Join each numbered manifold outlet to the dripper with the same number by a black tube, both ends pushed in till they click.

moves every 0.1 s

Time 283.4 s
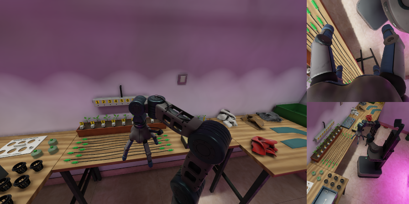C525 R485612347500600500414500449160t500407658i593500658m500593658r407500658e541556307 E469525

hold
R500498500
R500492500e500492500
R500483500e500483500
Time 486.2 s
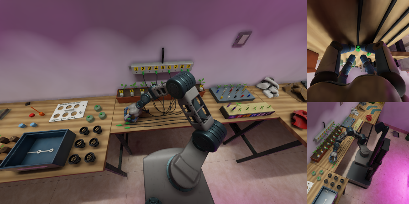C550 R450672358438578490457456421028t500476657i524500658m500524657r476500658e530571336 E492550

hold
Rt500505500i495500500m500495500r506500500
hold
Ri495500500r506500500
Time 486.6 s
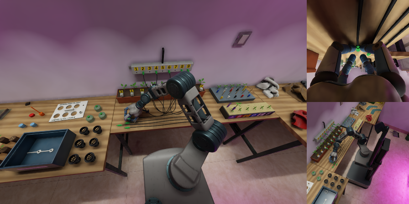C550 R450672358438578490457456421022t500479658i521500658m500521657r480500658e530571336 E492550

Rt500499500i499500500m500495500r506500500
Rt500499500m500495500r506500500
Ri500500499m500495500r506500500
Rm500495500r506500500
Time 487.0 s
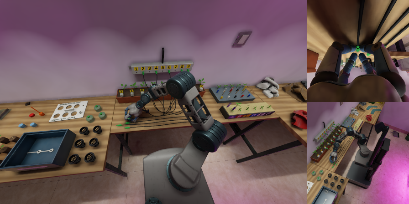C550 R450672358438578490457456421018t500479658i521500658m500516657r486500658e530571336 E492550

Rm500495500r506500500
Rm500495500r506500500
Rm500495500r506500499
Rm500494500
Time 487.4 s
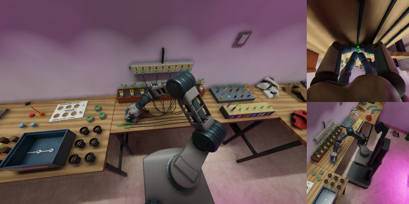C550 R450672358438578490457456421015t500479658i521500657m500512659r490500659e530571336 E492550

Rt500502499i499500499m500497498
Rt500511495i485500493m500483490r518500489
Rt500519490i473500485m500471480r530500479
Rt500522487i468500479m500465473r537500471
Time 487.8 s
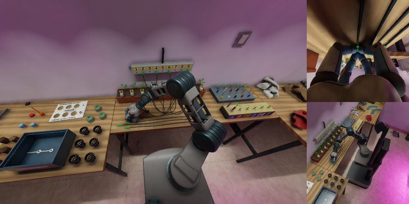C550 R450672358438578490457455421007t500484655i514500654m500510658r493500658e530571336 E492550

Rt500514492i481500488m500473481r528500480
Rt500513493i483500490m500474483r526500482
Rt500515492m500474482r527500481
Rt500511494i487500492m500471480r529500479
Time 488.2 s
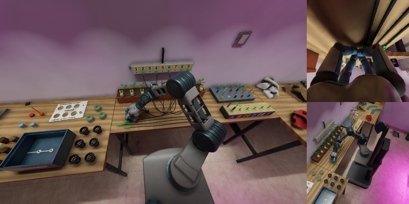C550 R450672358438578490457456421004t500487654i507500650m500510658r493500658e530571336 E492550

Rt500513492i484500490m500468477r532500476
Rt500498504i508500507m500495500r501500500
hold
Rt500499503i507500506
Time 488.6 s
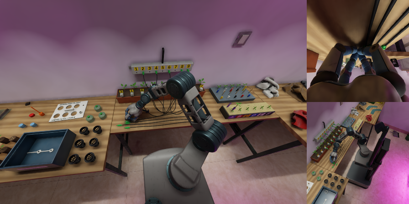C550 R450672358438578490457456421008t500485657i512500656m500512660r491500659e530571336 E492550

Rt500504500i501500503
Rt500493500i509500501m500510497r487500498
Rt500490500i511500501m500512497r485500498
Ri512500500
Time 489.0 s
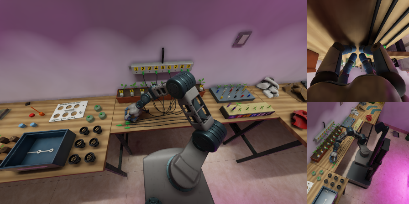C550 R450672358438578490457456421022t500479658i519500657m500520658r481500658e530571336 E492550

Ri510500500
Rt500499500i507500500
Rr499500500
Ri501500501
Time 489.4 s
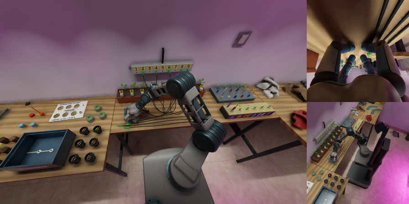C550 R450672358438578490457456421028t500476658i526500657m500524657r476500657e530571336 E492550

Ri499500501
hold
Ri498500501
hold
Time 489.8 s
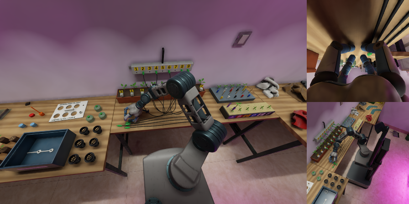C550 R450672358438578490457455421028t500476658i525500658m500524657r476500657e530571336 E492550

hold
R500497500i499500500
R500489500
R500482500i500500499
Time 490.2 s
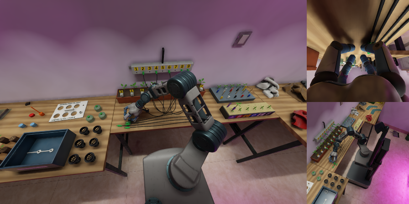C550 R450669358438578490457456421028t500476658i524500658m500524657r476500657e530570335 E492550

R500477500
R500476499
R500479499
R500486499
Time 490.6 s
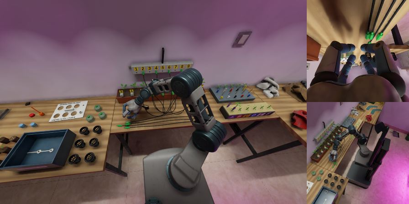C550 R450660358438578490457456421028t500476658i524500657m500524657r476500657e533565332 E492550

R500493500
hold
hold
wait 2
R501500493500498500500
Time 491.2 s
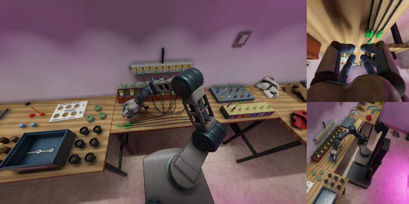C550 R450659357438578490457455421028t500476658i524500657m500524657r476500657e534564332 E492550

R502500485500496500500
R502500480500496500500
R503500479500496500500
R503500482500496500500
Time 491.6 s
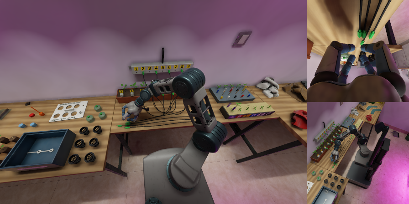C550 R451659350439578487461456419028t500476658i524500657m500524657r476500657e534563329 E492550

R502500486500497500500
hold
R500500498500499500500
hold
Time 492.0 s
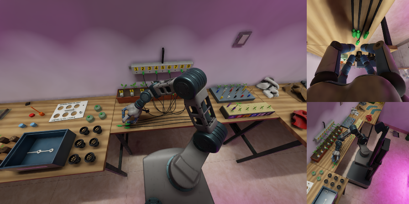C550 R451659346439578485464456418028t500476658i524500657m500524657r476500657e535562327 E492550

hold
hold
R500508500
R500517501
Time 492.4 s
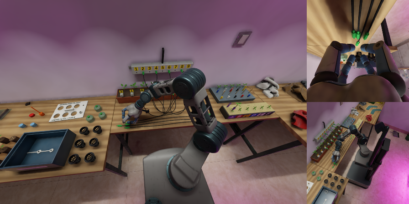C550 R451661346439578485464456418028t500476658i524500657m500524657r476500657e534562328 E492550

R500522501500501500500
R500521500
R500517499
R500513500
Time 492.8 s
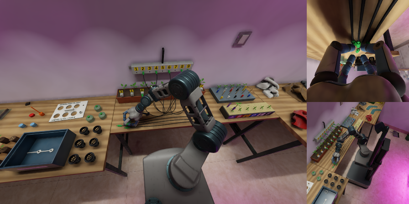C550 R451669346439578485464456418027t500477657i524500657m500524657r476500657e531566331 E492550

R500509500
R500509499499500500500t500497501
hold
Rt500491504
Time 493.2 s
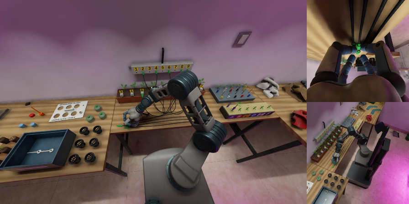C550 R451671347438577485464455418021t500484654i524500657m500524657r476500657e530568332 E492550

R500505499t500489505
Rt500488505
Rt500486506
Rt500485506
Rt500483507
Rt500482507
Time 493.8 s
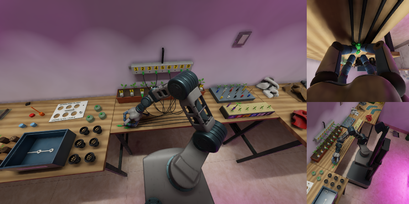C550 R451670347438577485464455418022t500482655i524500657m500524657r476500657e530568332 E492550

Rt500481507
R500509499t500480507
R501512498499501498500t500480506
R501513498t500479507
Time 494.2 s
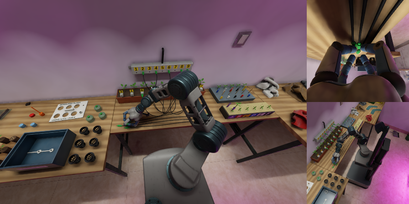C550 R451670347438577486463456418023t500482655i524500657m500524657r476500657e530567332 E492550

Rt500477507
Rt500475508
Rt500474508
Rt500473508
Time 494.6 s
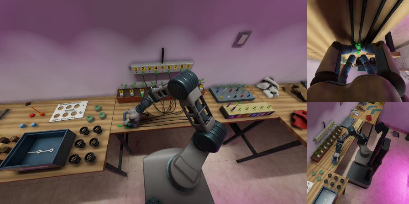C550 R451670347438577486463456418023t500482655i524500657m500524657r476500657e530567332 E492550

Rt500488507i496500500m500495500r505500500
Rt500497504
Rt500499503i496500500m500495500r505500500
Rt500499503i496500500m500495500r505500500
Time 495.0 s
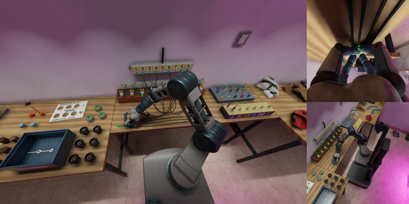C550 R451672347439578486463456418010t500490653i520500657m500519658r481500657e530568332 E492550

Rt500497504i496500500m500495500r505500500
Rt500497504i496500500m500495500r505500500
Rt500498504i495500500m500495500r505500500
Rt500499503m500495500r505500500
